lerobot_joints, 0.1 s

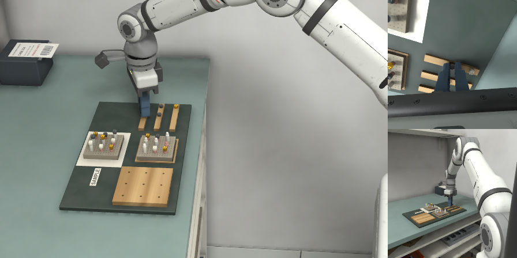R joints 18 53 68 0 58 -51, 708 -209 34, 1 0 -100, 55 -83 0, 8. Torso joints 500. Base. Camera 271 876 815, 23 -78 -58, -96 -27 -2
{"j1.pos": 17.9, "j2.pos": 53.4, "j3.pos": 68.0, "j4.pos": 0.1, "j5.pos": 58.2, "j6.pos": -51.4, "grip.pos": 7, "t1.pos": 500.0, "forward.pos": 0.0, "left.pos": 0.0, "turn_left.pos": 0.0}

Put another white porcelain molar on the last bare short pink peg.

{"j1.pos": 17.6, "j2.pos": 51.1, "j3.pos": 69.3, "j4.pos": 0.1, "j5.pos": 59.2, "j6.pos": -51.1, "grip.pos": 5, "t1.pos": 500.1, "forward.pos": 0.1, "left.pos": 0.0, "turn_left.pos": 0.0}
